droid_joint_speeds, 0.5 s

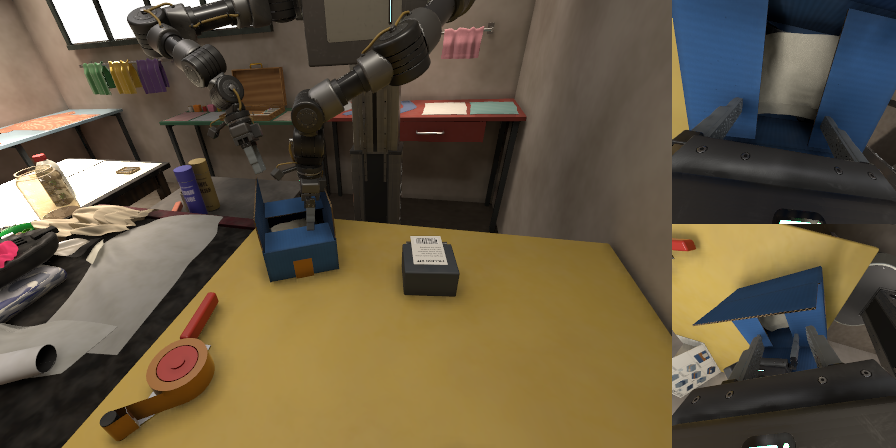R joints 80 56 -108 123 -47 -19 35, 427 -253 1034, 18 33 -93, -89 -33 -30, 60. L joints 69 -16 -112 59 -59 -10 98, 462 -110 912, 5 -12 -99, -92 -38 0, 110. Torso joints 945. Base. Camera 1167 187 1366, -80 -25 -54, -25 97 -8

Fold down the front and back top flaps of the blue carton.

[0.03, -0.16, 0.05, -0.80, -0.11, 0.94, -0.33, 0.45, 0.00, 0.00, 0.00, 0.00, 0.00, 0.00, 0.00, 0.00, 0.000, 0.000, 0.000, 0.000]
